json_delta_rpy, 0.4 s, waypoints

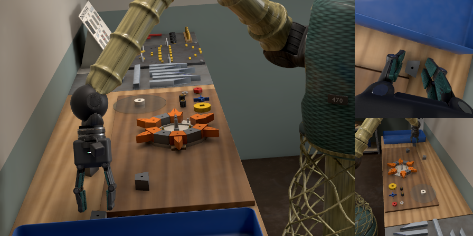R 918 -306 69, 30 23 -93, 60 -80 0, 52. Camera 1712 524 704, -75 -55 -36, -57 82 -6

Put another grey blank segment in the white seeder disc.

{"arm": {"position": {"x": 0.7, "y": -2.5, "z": -23.5}, "rotation": {"roll": -0.3, "pitch": -0.3, "yaw": -0.5}}}
